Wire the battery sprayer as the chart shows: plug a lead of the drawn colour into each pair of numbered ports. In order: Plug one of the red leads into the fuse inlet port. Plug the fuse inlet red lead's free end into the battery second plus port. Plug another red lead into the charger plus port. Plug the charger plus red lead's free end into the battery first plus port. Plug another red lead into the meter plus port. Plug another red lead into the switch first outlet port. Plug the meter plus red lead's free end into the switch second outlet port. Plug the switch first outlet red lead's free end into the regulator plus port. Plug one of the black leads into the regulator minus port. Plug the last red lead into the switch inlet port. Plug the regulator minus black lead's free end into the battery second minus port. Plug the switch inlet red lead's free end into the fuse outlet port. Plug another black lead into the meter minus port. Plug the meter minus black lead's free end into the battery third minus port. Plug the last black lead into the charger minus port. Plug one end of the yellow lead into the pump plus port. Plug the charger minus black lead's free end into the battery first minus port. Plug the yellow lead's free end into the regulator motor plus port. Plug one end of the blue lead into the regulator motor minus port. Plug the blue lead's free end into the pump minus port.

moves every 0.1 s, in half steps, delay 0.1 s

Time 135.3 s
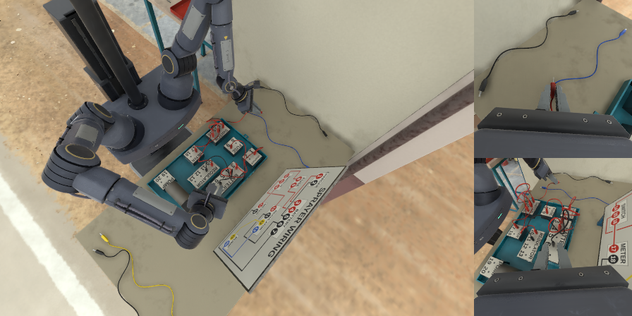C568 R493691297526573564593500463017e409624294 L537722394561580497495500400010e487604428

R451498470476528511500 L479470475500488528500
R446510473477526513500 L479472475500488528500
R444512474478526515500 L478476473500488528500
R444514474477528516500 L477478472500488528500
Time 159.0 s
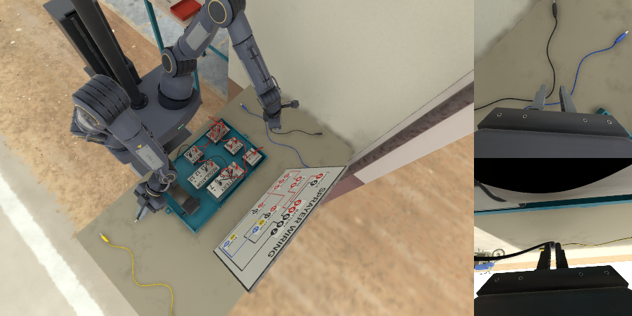C568 R422724278452571448573499432009e421610326 L559723375537593500501500400026e495610407

R556458519524512477500 L491478512502462492500
R556462519521512477500 L490482515502462492500
R556462519521512477500 L487482514502464492500
R557462520521510477500 L487482517502464492500
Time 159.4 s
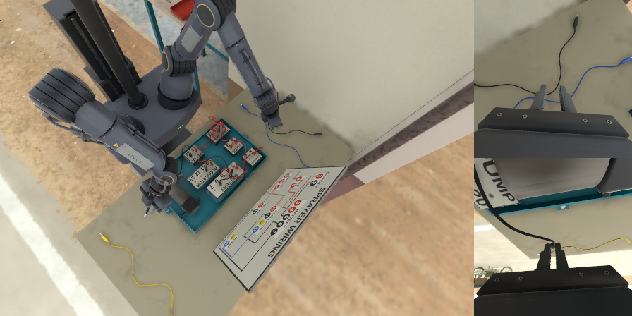C568 R434715282461585465567500426009e409605323 L557719378541590512528500404026e489608402

R556462519520510475500 L487484517504464491500
R556462519518512476500 L485488518505462493500
R558462518518512476500 L485488518505462493500
R557462520520512475500 L486490520505462493500
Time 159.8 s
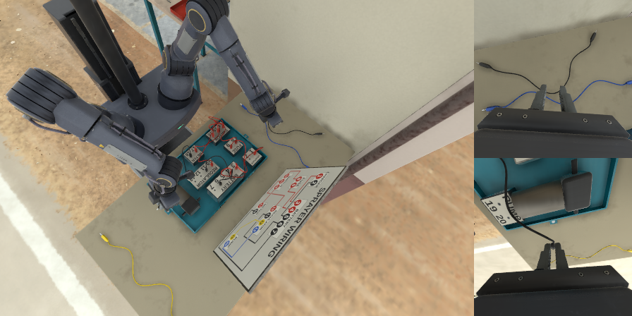C568 R447707286475595481561500421009e403604322 L554716381541588526553500415026e484608396

R557462520519512473500 L484492521505464493500
R557462520517512472500 L482494521506462494500e488510466
R557462520517512472500 L484496521506462494500
R556462519517510472500 L484496521506464494500
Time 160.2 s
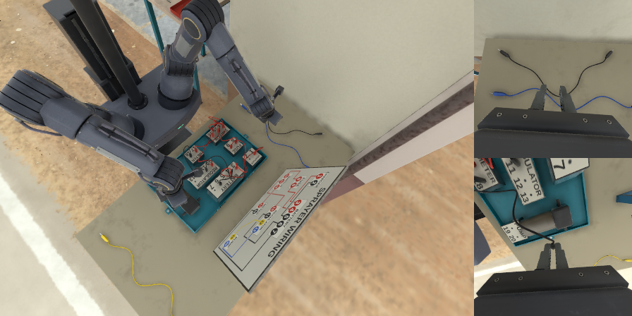C568 R459699290493600495554500416009e399604320 L551715385536584540574500433026e482610389

R559462519517510472500 L485496522507464496500
R559462519517512472500 L485498522507462496500
R559462519516512471500 L485500522509462495500
R557462520514512472500 L482500521507464496500
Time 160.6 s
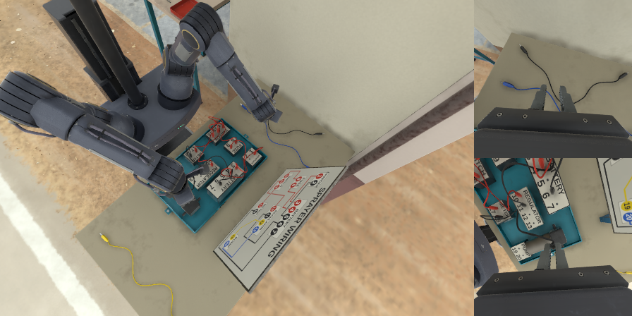C568 R472692294513599507547500411009e397604319 L548714390526581552589500455026e482613384

R557460520514512472500 L482498521508464498500
R557464520513512470500 L483498523508462498500
R556482519513510470500 L485500522509462500500
R548504516511510471500 L484500521509464500500
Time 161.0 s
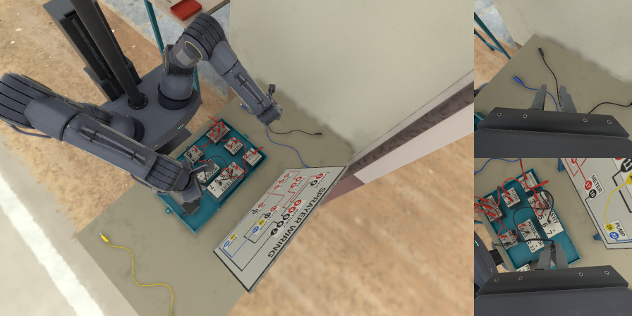C568 R485684298534593514539500408009e396604318 L545714394512577563598500481026e485617380

R530534513513512470500 L484500521509462500500
R510558506511512471500 L484498521509464500500
R498566501507508475500 L482500521507464501500
R496560500505506484500 L482500521507464501500e521524488
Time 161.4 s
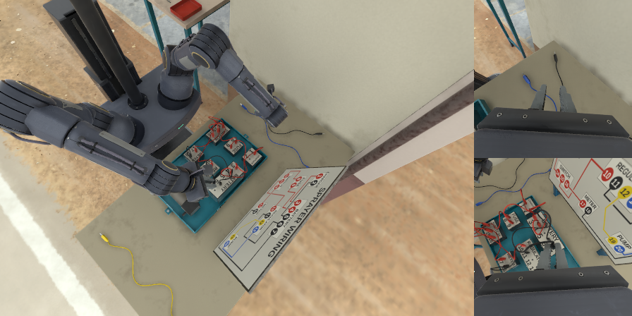C568 R491693300554582518531500405009e394606312 L541714398494573568600500508026e489621378

R497546502 L483500523507468501500e517520490
R499534503 L485500522505474502500e516514496
R499518503 L488500516503484501500
hold
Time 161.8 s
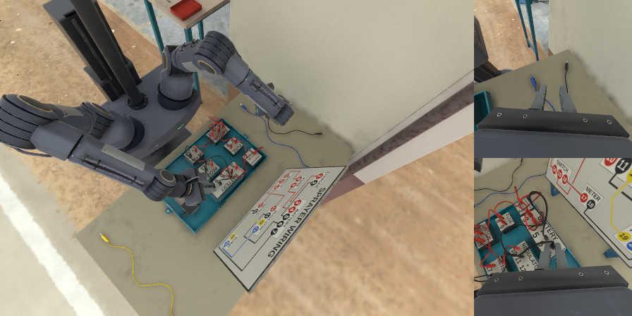C568 R490702300559579518529500404009e396609308 L538715403479570569596500529026e492624377

hold
L498498501
L500498504
R498502504501500497500 L502504515501502502500
R498506504500500496500 L505510529504502502500
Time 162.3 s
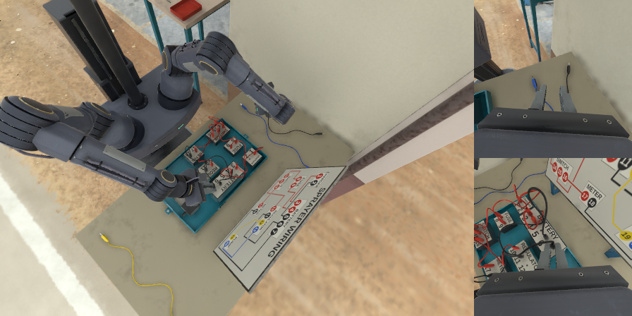C568 R490702300559579518529500404009e396609308 L538715403478569569595500530026e492624377

R499508503 L509516548508504502500
R499508503 L511522565511504503500
R499508503 L514528577514506504500
R498508501 L515532588516506505500
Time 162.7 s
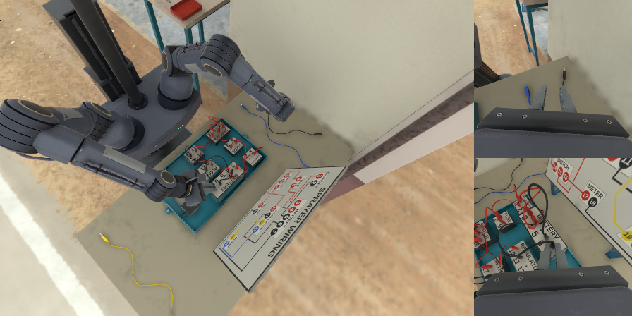C568 R490704300560578518529500404009e396610307 L540719414479564573596500528026e497628377

R498508501 L513534580516506505500
R498508501 L511536568514506504500
R497506502 L506534543508504502500
L501530522504502500500
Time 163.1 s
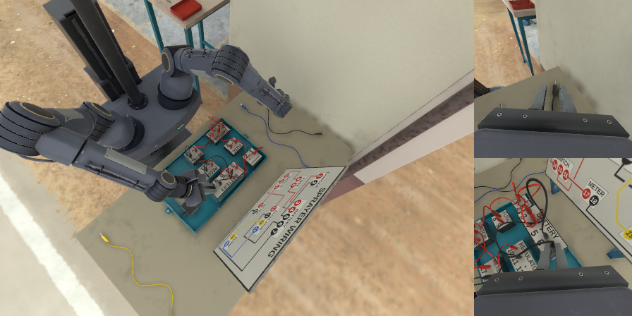C568 R490706300560578518529499404009e396611306 L543727430480555581597501524026e504636376

L499518510
hold
hold
hold
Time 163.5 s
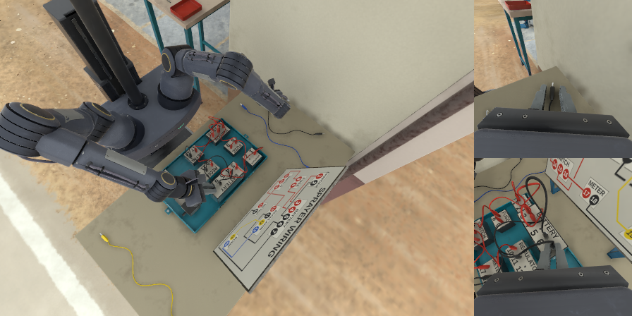C568 R490706300560578518529499404009e396611306 L543730431480554582597500523026e505638375

R498510501502500499500 L498508501
R497518502502500496500 L498516504499498498500
R497522502 L498518504
R498524501 L498512501
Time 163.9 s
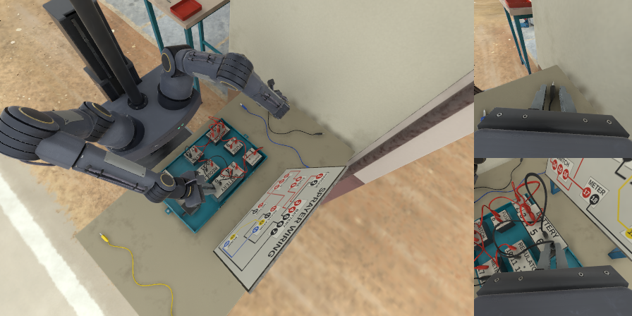C568 R490708300563576518529499404009e396612303 L543733432480555581597500524026e506640375

R498520501 L500506500
hold
hold
L498498501500500500474
Le497504495
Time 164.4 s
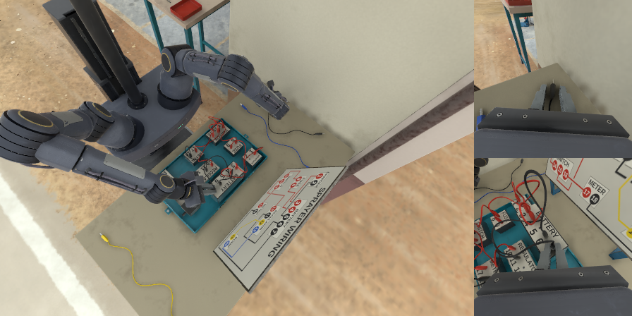C568 R490708300563575519529499404009e395613302 L543734432480555581597500524026e507641375

hold
hold
hold
hold
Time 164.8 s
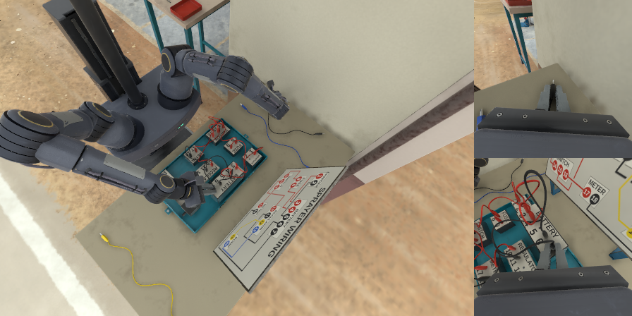C568 R490708300563575519529499404009e395613303 L543733432480555581597500524010e506641374

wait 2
R497518502
R497508502
R497500502
R498498504
hold
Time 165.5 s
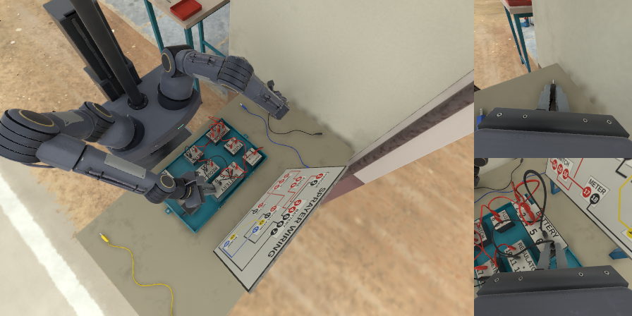C568 R490708300562576519529500404009e396612304 L543734432480555581597500524010e506641374

L498498501
hold
R497498502500500500510
R497498502500500500508
hold
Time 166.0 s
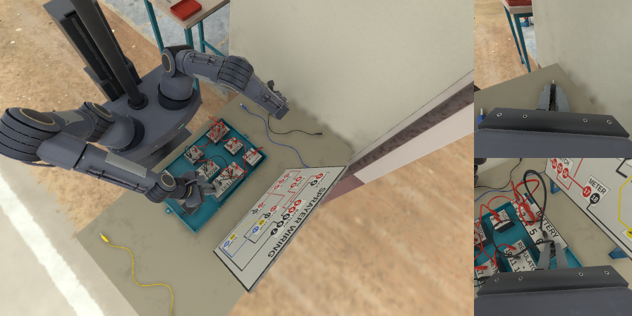C568 R490708300562576518529499404009e396612304 L543733432480555581597500524010e506641374

hold
R497494499 L498498501
R495480498501500502500e499490514 L500484496498500501500
R487462498e490480526 L500466488495498498500
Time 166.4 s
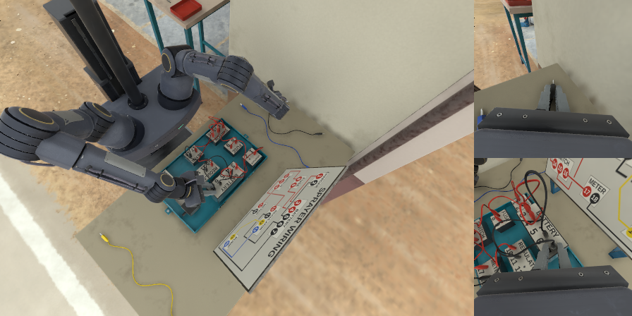C568 R490707300561577518529500404017e395611305 L543732431480555581597500524010e506640374

R482442496499504507500 L496450472484496495500
R475434493497510515500 L491446455475494493500
R470430492493516525500 L488450433468494493500
R463440487493520529500 L484462422466492492500
